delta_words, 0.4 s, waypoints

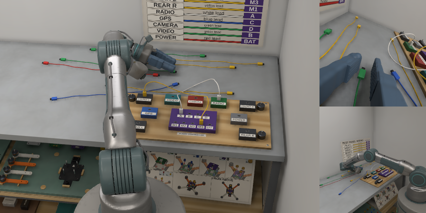R 18 1151 1581, 91 36 -23, -21 -10 -97, 23. Base. Camera 1964, -2 65 76, 100 3 0

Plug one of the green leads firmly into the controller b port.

R right 2 down 11 away 6 tipaway 1 cw 1 close 3 B500500500
